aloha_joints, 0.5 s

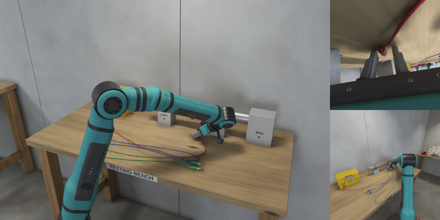R joints 59 16 98 41 91 -124, 526 -487 18, 39 61 -69, -84 54 0, 30. Camera -767 -556 761, 89 16 -42, 17 -99 -1
[1.025, 0.272, 1.704, 0.707, 1.587, -2.171, 0.27]

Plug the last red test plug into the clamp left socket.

[1.025, 0.273, 1.705, 0.707, 1.585, -2.172, 0.00]
